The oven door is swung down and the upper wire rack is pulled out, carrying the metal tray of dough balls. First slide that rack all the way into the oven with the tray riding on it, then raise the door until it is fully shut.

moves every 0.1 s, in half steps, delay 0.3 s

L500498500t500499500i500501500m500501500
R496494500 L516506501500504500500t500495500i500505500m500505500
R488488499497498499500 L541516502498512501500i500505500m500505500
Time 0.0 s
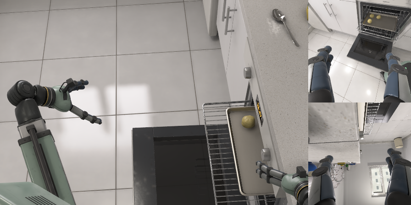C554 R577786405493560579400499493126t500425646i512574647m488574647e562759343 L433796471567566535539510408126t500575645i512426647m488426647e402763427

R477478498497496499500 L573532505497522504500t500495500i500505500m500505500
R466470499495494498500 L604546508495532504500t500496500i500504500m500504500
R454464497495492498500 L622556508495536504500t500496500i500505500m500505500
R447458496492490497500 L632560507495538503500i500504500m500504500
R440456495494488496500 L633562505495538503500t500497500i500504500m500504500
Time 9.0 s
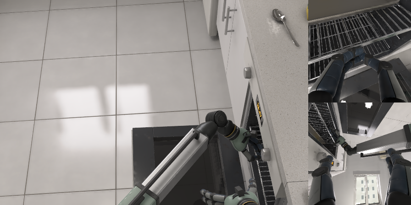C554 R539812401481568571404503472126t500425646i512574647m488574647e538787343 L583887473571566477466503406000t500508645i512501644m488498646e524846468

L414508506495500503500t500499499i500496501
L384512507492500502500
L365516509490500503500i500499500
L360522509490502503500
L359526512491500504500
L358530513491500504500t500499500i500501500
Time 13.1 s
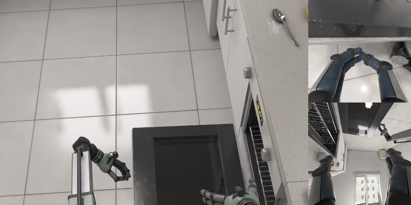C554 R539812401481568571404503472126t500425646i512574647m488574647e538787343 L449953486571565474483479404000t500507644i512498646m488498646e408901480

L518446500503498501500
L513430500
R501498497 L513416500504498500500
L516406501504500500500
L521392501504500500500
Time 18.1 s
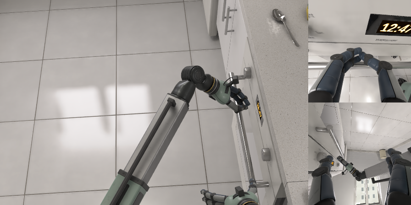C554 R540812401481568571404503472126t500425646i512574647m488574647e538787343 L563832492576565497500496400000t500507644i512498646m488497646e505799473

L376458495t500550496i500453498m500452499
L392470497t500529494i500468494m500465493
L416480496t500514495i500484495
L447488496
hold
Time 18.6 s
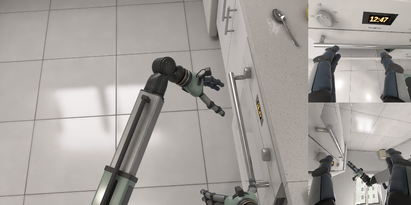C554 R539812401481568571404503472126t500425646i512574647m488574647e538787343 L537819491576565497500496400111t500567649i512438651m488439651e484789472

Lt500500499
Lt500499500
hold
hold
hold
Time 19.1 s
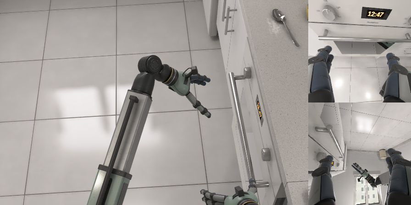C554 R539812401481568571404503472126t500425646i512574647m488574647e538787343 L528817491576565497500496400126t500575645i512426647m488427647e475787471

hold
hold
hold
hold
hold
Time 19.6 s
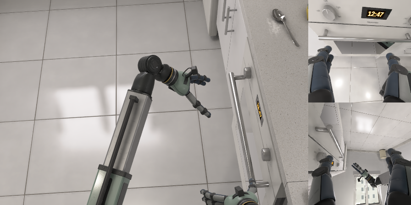C554 R539812401481568571404503472126t500425646i512574647m488574647e538787343 L528817491575566497500496400126t500575645i512426647m488427647e475787471

hold
hold
hold
hold
hold
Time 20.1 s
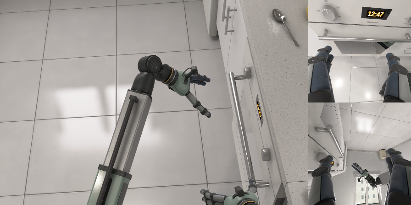C554 R539812401481568571404503472126t500425646i512574647m488574647e538787343 L528817491575566497500496400126t500575645i512426647m488427647e475787471

done
